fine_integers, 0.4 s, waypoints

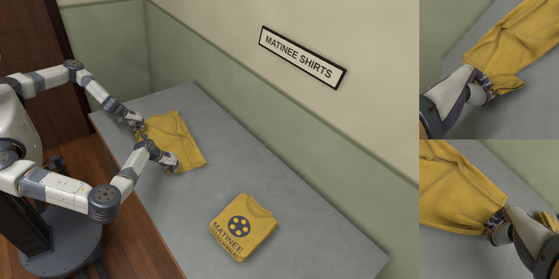R 631 -180 19, 0 0 -100, 100 -4 0, 2, tips 16 40 122, 21 57 125, 4 58 125, -12 54 121, -28 56 109. L 559 129 28, 0 0 -100, -100 -3 0, 0, tips 16 -42 122, 21 -57 125, 4 -56 125, -13 -53 122, -27 -55 109. Base. Camera 391 -936 1026, 36 60 -71, 89 -44 8
63130,-17954,1868,22627,21787,-13,182,1608,4049,12230,2110,5689,12478,365,5773,12464,-1239,5366,12147,-2760,5581,10906,55936,12919,2779,22527,-21835,30,30,1612,-4153,12248,2094,-5727,12499,384,-5640,12451,-1253,-5280,12186,-2718,-5543,10948,0,0,0

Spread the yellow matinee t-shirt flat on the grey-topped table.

63755,-18022,3124,22411,22013,-20,49,1681,4853,11928,2073,5107,12273,382,5517,12364,-1240,5422,12145,-2747,5652,10907,57161,13379,5546,22685,-21693,39,0,1612,-5053,11948,2048,-5116,12270,383,-5439,12353,-1254,-5349,12186,-2715,-5459,10947,-2,14,0
